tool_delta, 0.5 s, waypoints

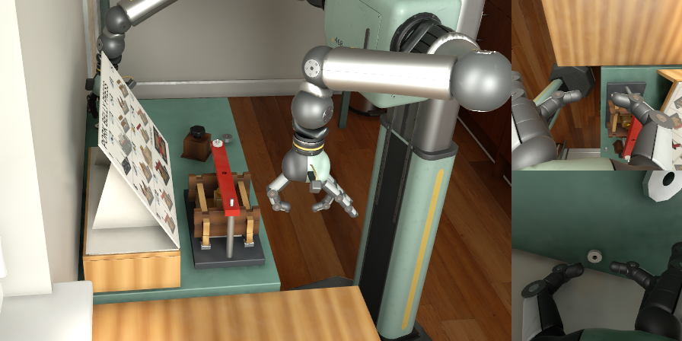R -391 1055 1828, -17 98 -14, 62 0 -79, 35, tips 0 -27 129, 23 103 129, 0 25 131, -23 103 129. L 141 855 1167, 0 100 0, -100 0 -7, 41, tips 0 30 129, 23 -102 129, 0 -29 131, -23 -100 131. Base. Camera 1078, 3 55 84, 100 -6 0

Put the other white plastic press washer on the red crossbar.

R502500517501500500485t500507500i500499501m500491500r500500499 L500500500500500500501t500500500i500500500m500500500r500497497 B500500500
